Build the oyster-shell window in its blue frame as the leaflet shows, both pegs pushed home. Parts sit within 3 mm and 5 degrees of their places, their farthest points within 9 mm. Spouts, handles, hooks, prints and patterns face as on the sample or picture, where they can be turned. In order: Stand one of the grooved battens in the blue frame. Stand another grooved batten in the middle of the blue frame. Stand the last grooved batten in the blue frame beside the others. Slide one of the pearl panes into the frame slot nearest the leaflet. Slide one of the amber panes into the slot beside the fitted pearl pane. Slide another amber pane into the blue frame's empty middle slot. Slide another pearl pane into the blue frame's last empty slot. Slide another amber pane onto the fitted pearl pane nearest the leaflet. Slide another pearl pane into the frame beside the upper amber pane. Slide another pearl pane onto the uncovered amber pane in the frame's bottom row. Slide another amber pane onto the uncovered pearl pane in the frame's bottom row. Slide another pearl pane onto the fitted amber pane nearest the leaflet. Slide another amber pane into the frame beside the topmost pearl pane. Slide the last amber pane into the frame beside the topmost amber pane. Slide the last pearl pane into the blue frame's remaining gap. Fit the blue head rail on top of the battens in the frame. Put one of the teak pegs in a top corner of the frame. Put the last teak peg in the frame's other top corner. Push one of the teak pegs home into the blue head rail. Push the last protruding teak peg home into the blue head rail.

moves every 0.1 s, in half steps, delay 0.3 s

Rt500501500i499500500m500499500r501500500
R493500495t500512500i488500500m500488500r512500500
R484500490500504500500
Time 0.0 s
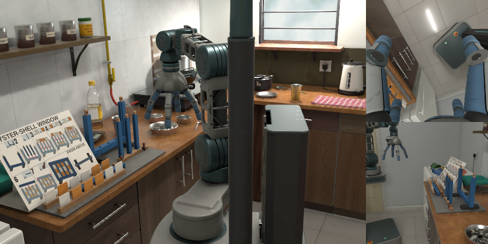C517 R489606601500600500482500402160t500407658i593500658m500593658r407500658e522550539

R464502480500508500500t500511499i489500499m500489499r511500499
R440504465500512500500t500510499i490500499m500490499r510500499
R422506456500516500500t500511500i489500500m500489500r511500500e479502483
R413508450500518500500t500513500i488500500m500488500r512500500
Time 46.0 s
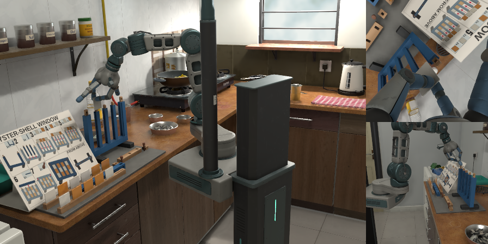C517 R403610688452587515427451548000t500505648i626500636m500520658r373500635e506551676

hold
hold
hold
hold
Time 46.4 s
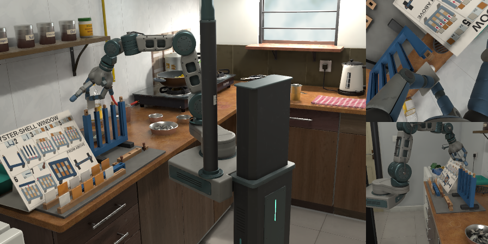C517 R398610691451586515427451548000t500505648i626500636m500520658r373500635e502551676

hold
R500510500
R500520502500502500500
R500528502
R500532500
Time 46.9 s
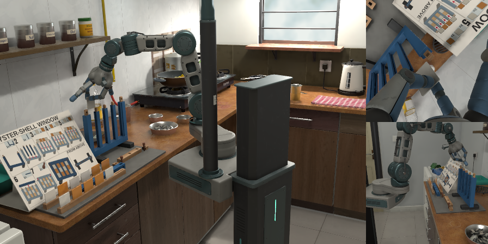C517 R398610691451586515428450548000t500505648i626500636m500520658r373500635e502551676

R502540500500498500500
R502548500500496500500
R502554500500496500500
R502560500500496500500
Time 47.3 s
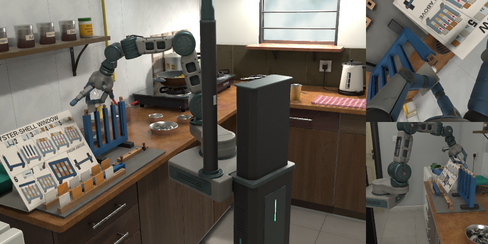C517 R398617691452586516428450548000t500505648i626500636m500520658r373500635e501552677

R502574500500496500500
R500586500500494500500
R500592500498494500500
R500592500498496500500e469522509
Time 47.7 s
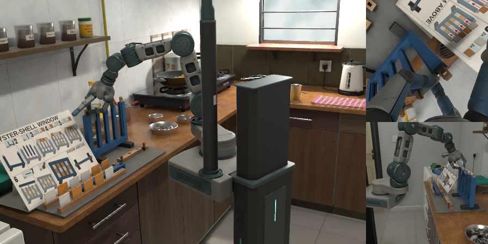C517 R399629691451586515426450546000t500505648i626500636m500520658r373500635e499553677

R502582502500496502500e475524508
R502570500
R502548500500498500500
R500528500
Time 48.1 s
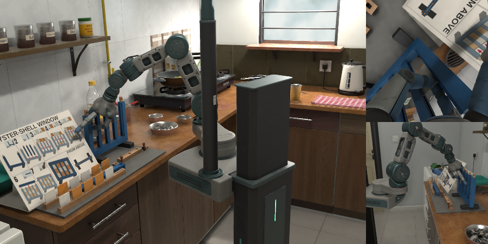C517 R398649691451586512425451544000t500505648i626500636m500520658r373500635e492557679

R500512500
hold
hold
hold
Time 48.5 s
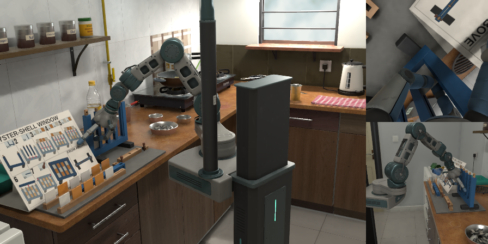C517 R399658691450586512424451543000t500505648i626500636m500520658r373500635e489559679

Rt500494504m500506499
Rt500490507
Rt500487508
Rt500494504m500506499
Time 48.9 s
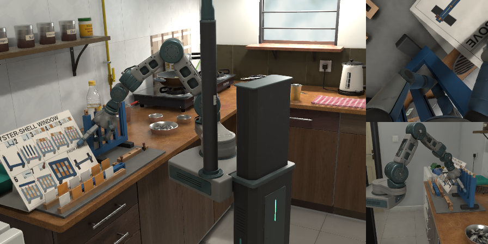C517 R399658691450586512424451543000t500504649i626500636m500520658r373500635e489559679

Rt500502498m500508500
Rt500506496m500507501
Rt500506497
hold
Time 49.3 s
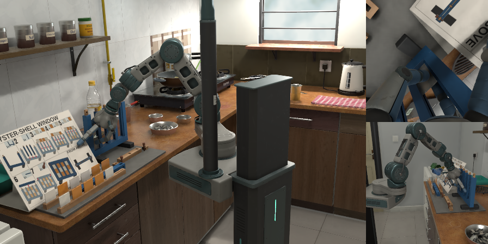C517 R399658691450586512424451543015t500494655i626500636m500528656r373500635e489559679

hold
hold
R502488500
R506474497
R517460491
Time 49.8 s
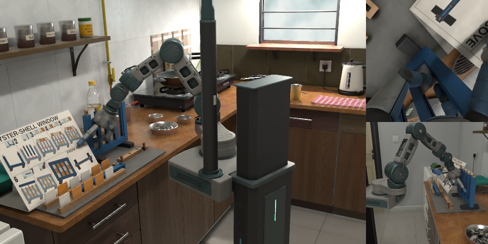C517 R399658691450586512424451543013t500500652i626500636m500532658r373500635e489559679

R535458480
R561468464
R580484446
R570498423
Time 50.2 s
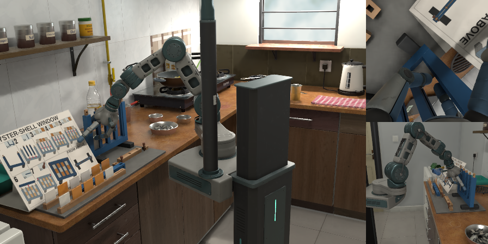C517 R401652690450586512424450543013t500500652i626500636m500532658r373500635e496556678

R545510405500502500500
R519516393502504498500
R504520388
R499520387500502498500
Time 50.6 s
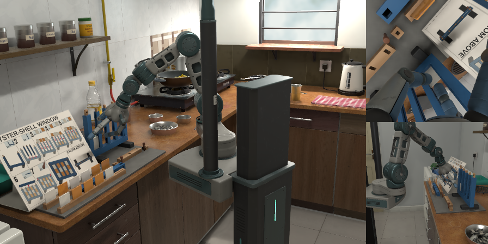C517 R416649677450586512425450543013t500500652i626500636m500532658r373500635e507552674

R498520389500504500500
R498518391502504500500
R498520389502504500500
R499520387
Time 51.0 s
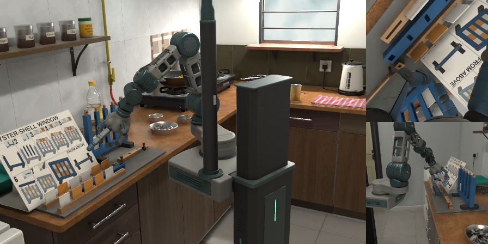C517 R417653653451586514425450545013t500500652i626500636m500532658r373500635e499553665

R500520391500502500500
R499530407500502500500
R498540427500502500500e471532438
R499548458500502500500
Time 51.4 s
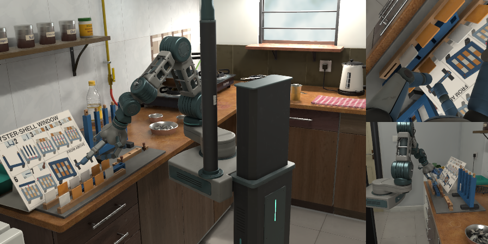C517 R417657629451586516427450546013t500500652i626500636m500532658r373500635e490556650

R502550486
R496540501
R495524505
R497510505
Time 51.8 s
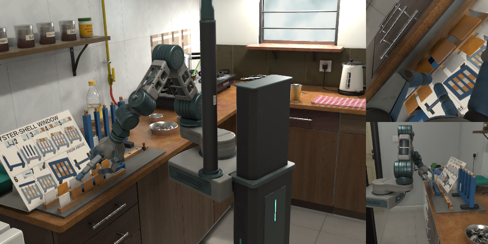C517 R417666616452586517428450547013t500500652i626500636m500532658r373500635e484562639

hold
hold
hold
Rt500506495m500495501
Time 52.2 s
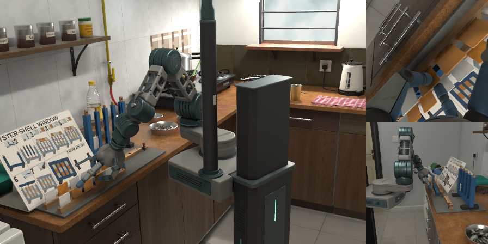C517 R416671617452586517428450547013t500500652i626500636m500532658r373500635e483564638

hold
Rm500495501
Rm500493500
Rm500492499
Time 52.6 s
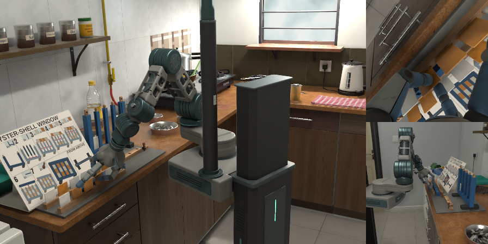C517 R416671617452586517427450547006t500504649i626500636m500529658r373500635e483564638

hold
hold
Rm500495498
Rm500493498
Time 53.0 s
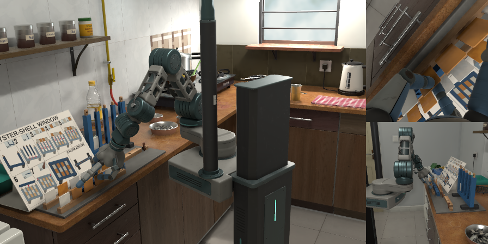C517 R416671617452586517427450547000t500506648i626500636m500523658r373500635e483564638

Rm500491497
Rm500491497
Rm500491496
R500498500t500502499
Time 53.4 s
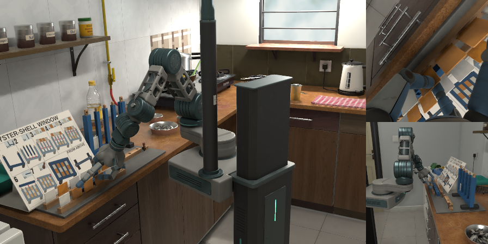C517 R416671617452586517427450547000t500505648i626500636m500520658r373500635e483564638

R500488500
R498472500
R500450500
R501430504
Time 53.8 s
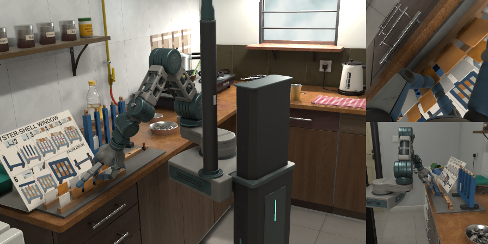C517 R416670617452586517427450547000t500505648i626500636m500520658r373500635e483563639

R502416522
R501412544
R502424571
R501438589
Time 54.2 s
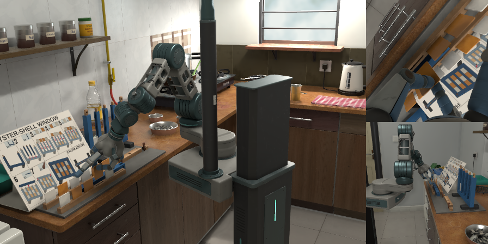C517 R416656618452586517427450547000t500505648i626500636m500520658r373500635e488558645

R502446599
R503446601
R504446599
R502446597
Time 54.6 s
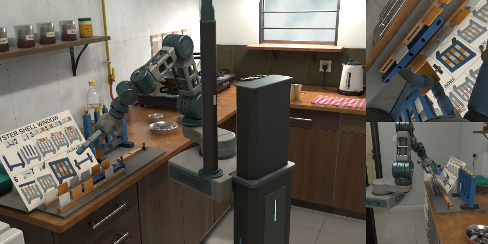C517 R416641636452586516427450547000t500505648i626500636m500520658r373500635e498552661

R502446597
R502446599
R502446599
R502446599
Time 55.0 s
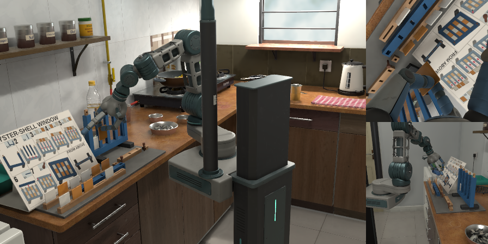C517 R416630657452586517427450547000t500505648i626500636m500520658r373500635e509550672

R502446599
R502448599
R494452598
R483458594
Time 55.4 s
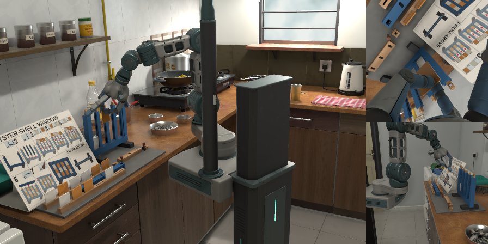C517 R417618678452586517427450547000t500505648i626500636m500520658r373500635e518550677

R462476579
R447492561
R450502539
R465504522
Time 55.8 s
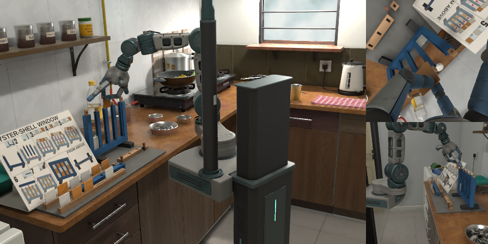C517 R413610698452586516427451547000t500505648i626500636m500520658r373500635e516550679

R485500509
R496500503
hold
hold
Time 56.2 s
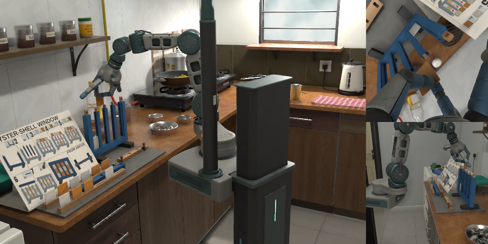C517 R406610704452586517427451548000t500505648i626500636m500520658r373500635e507551680

hold
hold
R500508500
R502520502
R502528502
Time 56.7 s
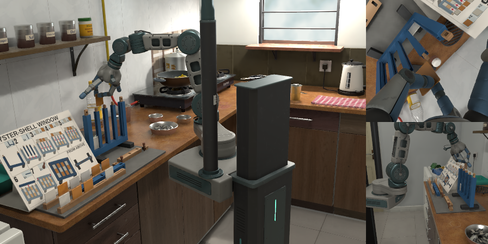C517 R406610704452586517427450547000t500505648i626500636m500520658r373500635e508551680

R500534502
R500540500
R502548500500498500500
R502554498500494500500
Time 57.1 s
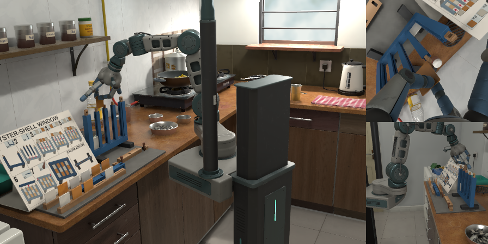C517 R406615704452586517427450547000t500505648i626500636m500520658r373500635e507551680

R502560500
R500574500500496500500
R500586500500496500500
R500592502500496500500e474520512
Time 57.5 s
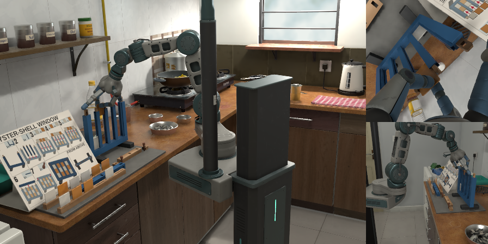C517 R406625704452586516426450546000t500505648i626500636m500520658r373500635e506552681

R502592500500496500500
R504582499500496500500
R500570500500496500500
R500548500
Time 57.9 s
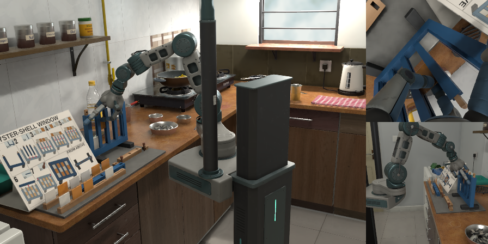C517 R406644704452586515425450544000t500505648i626500636m500520658r373500635e500556683

R502528502
R502512500
hold
hold
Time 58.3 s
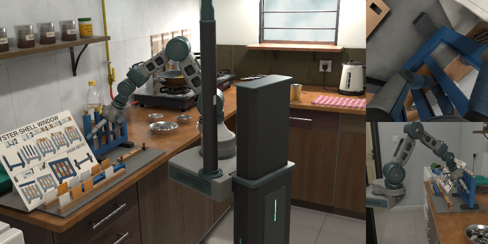C517 R406657704451586514424451542000t500505648i626500636m500520658r373500635e495559684

hold
hold
hold
R500498498
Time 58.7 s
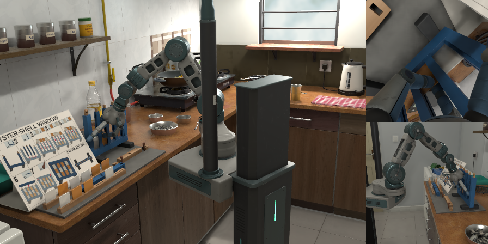C517 R406658704451586514424450542000t500505648i626500636m500520658r373500635e495559684

hold
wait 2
Rt500492505m500506499
Rt500488508
Rt500485509
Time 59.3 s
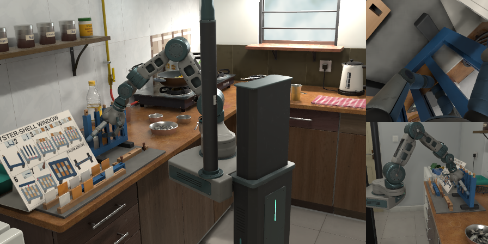C517 R406658704451586514424450542000t500505648i626500636m500520658r373500635e495559684

Rt500496503m500506500
Rt500504498m500508501
Rt500508496
Rt500506496
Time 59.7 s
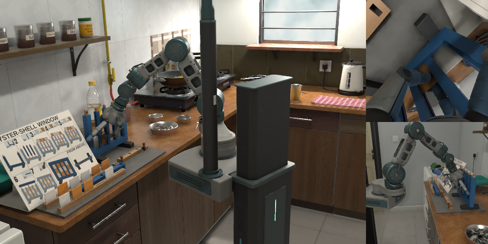C517 R406658704451586514424450542014t500492656i626500636m500525657r373500635e495559684

hold
hold
R500486500
R504472499
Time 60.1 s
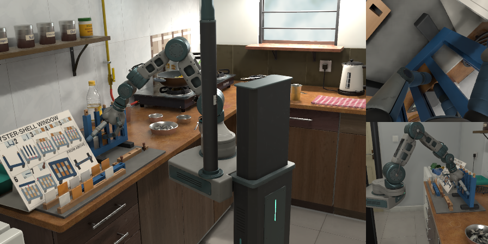C517 R406658704451586514424450542013t500500652i626500636m500532658r373500635e495559684

R519460491
R537458478
R563468461
R580486444
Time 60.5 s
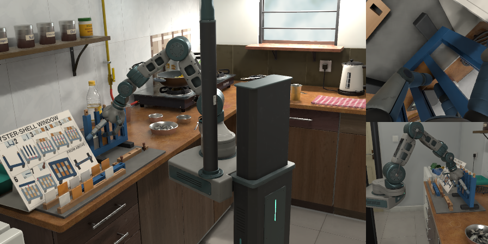C517 R407654703451586514424450542013t500500652i626500636m500532658r373500635e499557683

R562506421502502498500
R531520404504504497500
R500530391505504495500
R486532389507504495500
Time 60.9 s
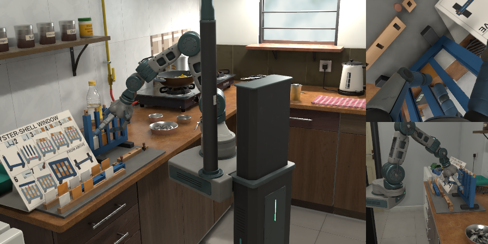C517 R420649694451586514424450542013t500500652i626500636m500532658r373500635e512552679

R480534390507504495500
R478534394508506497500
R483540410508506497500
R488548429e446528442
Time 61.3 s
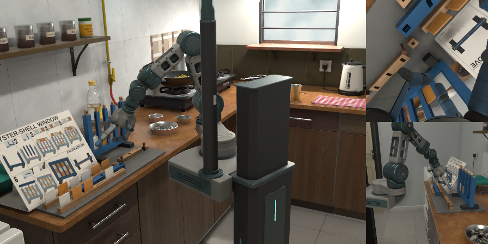C517 R421655671454587519424450542013t500500652i626500636m500532658r373500635e502553670

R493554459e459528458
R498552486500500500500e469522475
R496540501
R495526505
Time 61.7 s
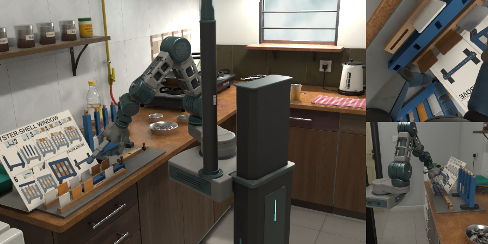C517 R417664654456587524425450543013t500500652i626500636m500532658r373500635e490558657

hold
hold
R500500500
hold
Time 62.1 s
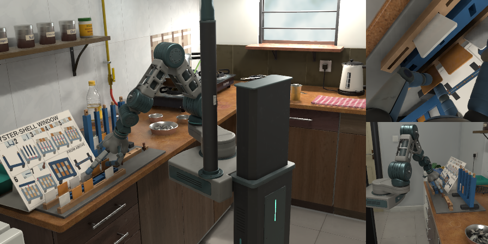C517 R416672654457587525425450543013t500500652i626500636m500532658r373500635e486561655

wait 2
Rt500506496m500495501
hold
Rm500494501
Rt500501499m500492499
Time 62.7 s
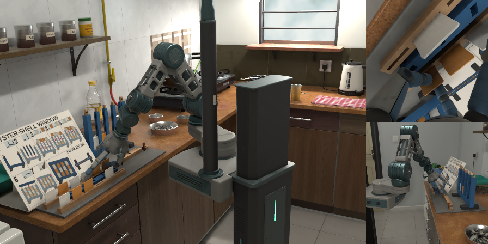C517 R416672654456587524425450543011t500501651i626500636m500532658r373500635e486561655

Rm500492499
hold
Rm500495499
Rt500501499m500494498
